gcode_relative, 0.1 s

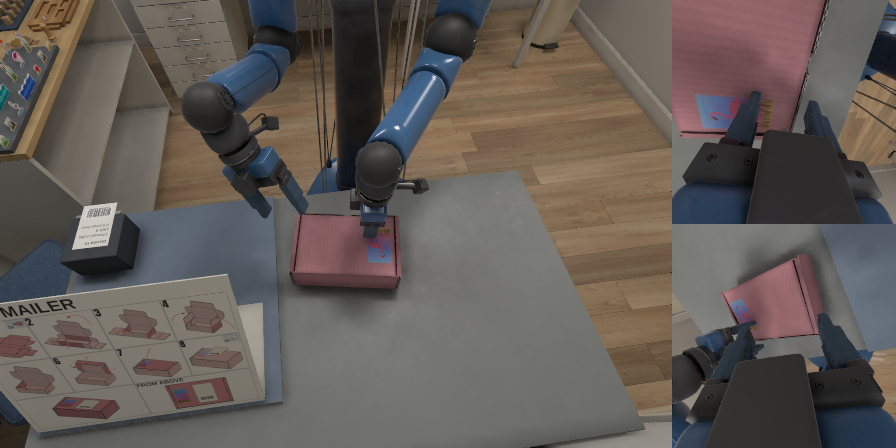R 462 -247 191, 30 37 -88, -31 -84 -45, 80. L 451 -68 84, -12 2 -99, -97 19 12, 56. Base. Camera 845 -177 761, -50 4 -86, 12 99 -2

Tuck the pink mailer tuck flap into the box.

T2 G91 G1 X0.0 Y0.1 Z1.2 A0.0 B0.0 C0.0 S56.0
